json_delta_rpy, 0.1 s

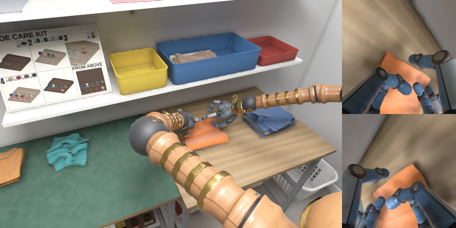R 960 -78 59, 62 34 -71, -75 0 -66, 57, tips 0 -43 179, -20 0 142, 0 34 179, -62 0 179. L 952 109 59, 62 -34 -71, 75 0 66, 57, tips 0 42 179, -20 0 142, 0 -34 179, -62 0 179. Base. Camera 79 498 920, 73 -26 -64, -33 -94 1

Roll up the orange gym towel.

{"right": {"position": {"x": -4.7, "y": 1.9, "z": 7.0}, "rotation": {"roll": -0.1, "pitch": 1.0, "yaw": 0.0}}, "left": {"position": {"x": -4.8, "y": -1.7, "z": 7.0}, "rotation": {"roll": -0.2, "pitch": 1.0, "yaw": 0.0}, "grip": 0.30}}
